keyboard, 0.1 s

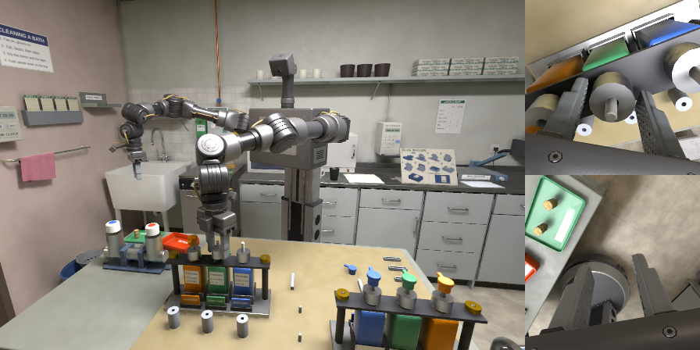R -577 300 1152, 1 100 0, -60 1 80, 38. L -124 381 639, 1 100 3, 77 1 -64, 47. Base. Camera 553, 0 25 97, 100 0 0

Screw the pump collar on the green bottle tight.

L> f1 q6
